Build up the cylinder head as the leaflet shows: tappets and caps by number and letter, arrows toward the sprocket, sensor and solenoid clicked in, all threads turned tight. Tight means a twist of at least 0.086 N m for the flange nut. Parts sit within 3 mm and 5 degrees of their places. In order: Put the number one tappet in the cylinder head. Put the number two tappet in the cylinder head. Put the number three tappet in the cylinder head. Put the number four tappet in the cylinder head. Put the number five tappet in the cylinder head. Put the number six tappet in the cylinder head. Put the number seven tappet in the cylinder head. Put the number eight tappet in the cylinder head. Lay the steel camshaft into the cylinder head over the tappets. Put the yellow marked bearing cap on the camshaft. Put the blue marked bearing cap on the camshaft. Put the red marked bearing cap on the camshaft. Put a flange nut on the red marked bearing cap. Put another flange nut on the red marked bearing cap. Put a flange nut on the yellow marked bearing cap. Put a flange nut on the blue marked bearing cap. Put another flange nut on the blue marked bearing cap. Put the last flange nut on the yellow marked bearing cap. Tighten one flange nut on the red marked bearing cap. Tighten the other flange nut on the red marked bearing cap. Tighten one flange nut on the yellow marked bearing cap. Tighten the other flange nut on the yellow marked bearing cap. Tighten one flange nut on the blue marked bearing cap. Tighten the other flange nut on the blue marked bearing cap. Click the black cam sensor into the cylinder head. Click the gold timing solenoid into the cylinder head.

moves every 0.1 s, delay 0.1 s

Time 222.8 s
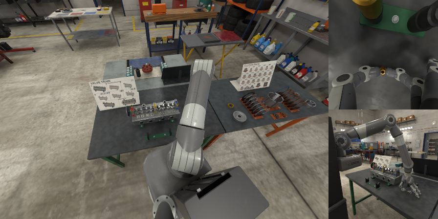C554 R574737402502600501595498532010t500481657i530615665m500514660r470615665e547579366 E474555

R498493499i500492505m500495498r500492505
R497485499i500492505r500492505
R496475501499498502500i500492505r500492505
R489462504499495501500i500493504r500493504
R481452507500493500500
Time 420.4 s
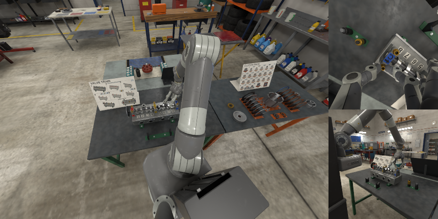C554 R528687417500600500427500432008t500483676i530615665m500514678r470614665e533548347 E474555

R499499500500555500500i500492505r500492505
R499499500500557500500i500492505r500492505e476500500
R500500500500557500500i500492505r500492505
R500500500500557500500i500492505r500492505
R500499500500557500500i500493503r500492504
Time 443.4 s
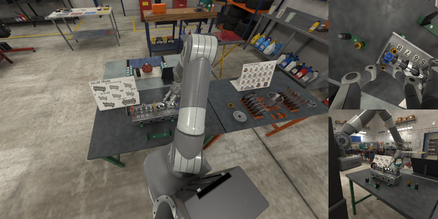C554 R528687417500600500416500446008t500482675i530618662m500514678r470617663e531548347 E474555

R500500500499558500500i500492506r500492505
R500500501499557500500i500492505r500492505
R500500501500557500500i500492505r500492505
R500500500500557500500i500492505r500492505e475502501
R500500500500556500500i500492505r500492505
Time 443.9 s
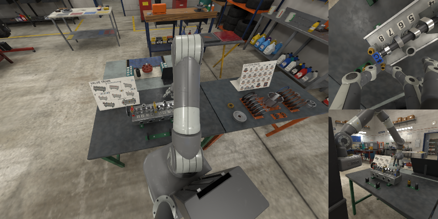C554 R528687417500600500414500552008t500483675i530606671m500514678r470605671e521548348 E474555

R500500500500556500500r500492504
R501500500500557500500
R501500500500557500500
R501500500500556500500r500497501
R501500500500556500500
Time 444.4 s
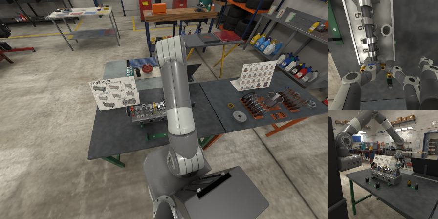C554 R528687417500600500508500600008t500483676i530599675m500514678r470596675e508550348 E474555

R501500500500557500500
R501500499500557500500e472512501
R501500499500556500500
R500500499500556500500
R500500499500557500500
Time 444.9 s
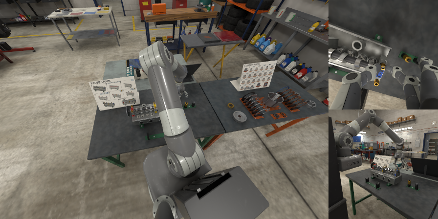C554 R529687417500600500592500538008t500483676i530599675m500514678r470594676e494556349 E474555

R500500499499557500500
R500500499499557500500
R500500499500556500500
R500500499500556499500
R500500499500557500500
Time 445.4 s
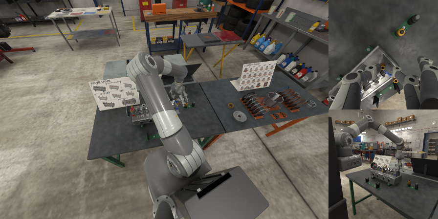C554 R528687417500600500576500435008t500483676i530599675m500514678r470594676e480565349 E474555

R499500499500553500500t500505498i500500499m500492497
R499500499500534500500t500502499i500500499m500497499
R500500500500513500500t500499500i500501500m500501500
R500500500500503500500t500498500i500501500m500502500
Rt500497500m500503500
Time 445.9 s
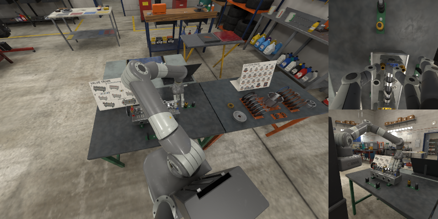C554 R528687417500600500520500402011t500481676i530600674m500515678r470594676e471574349 E474555

Rt500496500m500504500
Rm500503500
R500500500500496500500t500499500i500511493m500503500r500514493
R500499500500475500500i500515491r500520489e507491500
R501499500500453500500i500516490r500520488
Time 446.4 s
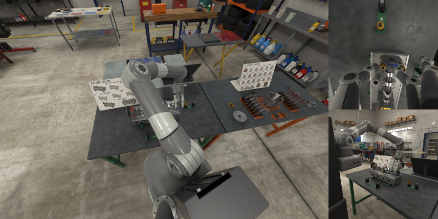C554 R528687417500600500528500404018t500478676i530604672m500519678r470601673e472574349 E474555

R501499500500444500500i500513490r500516489
R501499500500443500500r500512491
R500499500500444500500i500508493
R500499501500444500500r500504496
R500499501500443500500
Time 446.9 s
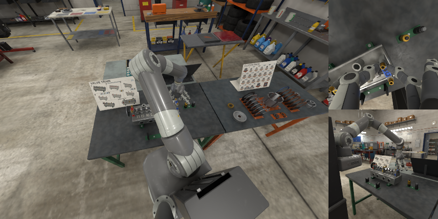C554 R528687417500600500598500478019t500478676i530618663m500520678r470623658e483562349 E474555

R500499500500443500500
R500500500500444500500i500504496
R500500500500444500500
R500499500500443500500e522490499
R500500500500443500500i500504496
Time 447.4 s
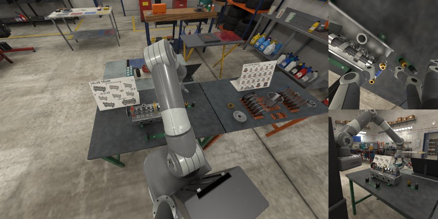C554 R528687417500600500563500578019t500478676i530622660m500520678r470624657e498554349 E474555

R499500500500444500500
R500500500500444500500
R500499500500443500500
R500499499500444500500
R500500499500444500500
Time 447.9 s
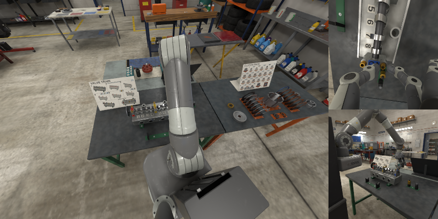C554 R528687418500600501458499591019t500478676i530621660m500520678r470624657e511549348 E474555

R499501499499444500500
R500500500500444500500
R500499500500443500500t500504500i500503497m500495500e519499499
R500500500500443500500t500505500
R500501500500444500500t500505500m500495500
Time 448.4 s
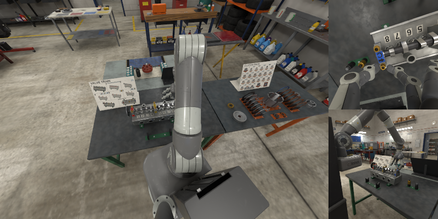C554 R528687417500600500400500503016t500479676i530621660m500518678r470624657e523547348 E474555

R500501500500444500500t500502500m500494500
R500500499500447500500m500497499
R500501499500467500500t500504498i500503497m500493497r500498502
R500501500500491500500t500507497i500499501m500490495r500495505
R499500501500522500500t500508496i500495504m500489495r500493506
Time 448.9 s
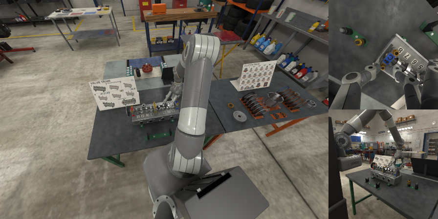C554 R528687417500600500431500427009t500482676i530620661m500514678r470624658e533548347 E474555

R499500501500547500500t500508497i500493506r500492506
R500500501500557500500i500492506r500492506e477499502
R500500501500558500500i500493505r500492506
R500500501500558500500r500492505
R500500500500558500500r500492505
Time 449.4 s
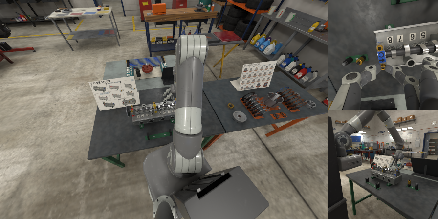C554 R528688417500600500401500511008t500483675i530608670m500514678r470612667e524548348 E474555

R500500500500558500500i500501499r500492505
R501500500500558500500r500492505
R501500500500557500500r500492505e475505501
R501500500500557500500
R501500500500558500500
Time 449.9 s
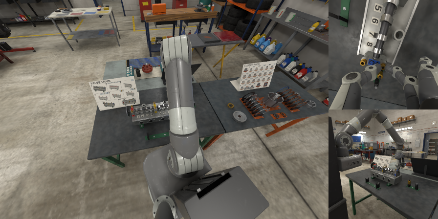C554 R528687417500600500467500594008t500483675i530604673m500514678r470600674e512549348 E474555

R501500500500558500500
R501500500500557500500
R501500499500557500500
R501500499500558500500
R501500499500558500500
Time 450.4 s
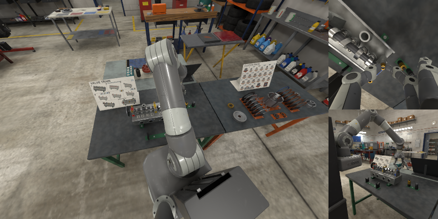C554 R528687417500600500571500570008t500483675i530604673m500514678r470598675e499553349 E474555

R501500499500557500500e471516501
R500500499500558500500
R500500499500558500500
R500500499500554500500
R500500499499538500500
